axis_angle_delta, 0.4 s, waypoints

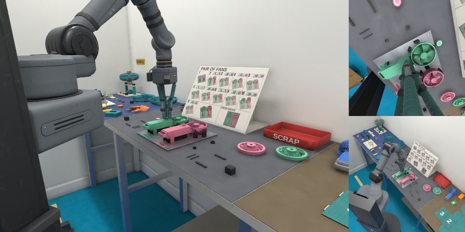R 556 -44 72, 0 0 -100, 96 -26 0, 11. Base. Camera -266 -448 319, 88 39 -26, 40 -92 -3

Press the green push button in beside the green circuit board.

position: 0.0 0.0 -0.9; rotation: -0.12 0.92 0.36 0.1; gripper: 0.0
base: 0.0 0.0 0.0
